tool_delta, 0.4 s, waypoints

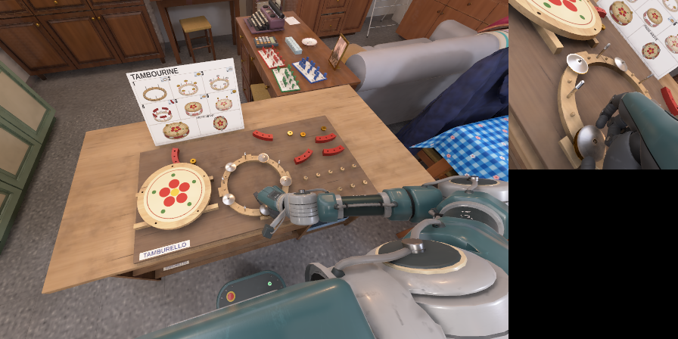R 41 643 242, 0 100 0, -65 0 76, 24, tips 16 19 107, 16 74 108, 7 44 67, -9 41 61, -21 40 55. Base. Camera 680, 0 84 54, 100 0 0

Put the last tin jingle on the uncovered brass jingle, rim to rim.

R500499506500500500485t500504499i501496499m500500500r500500500l500500500 B500500500
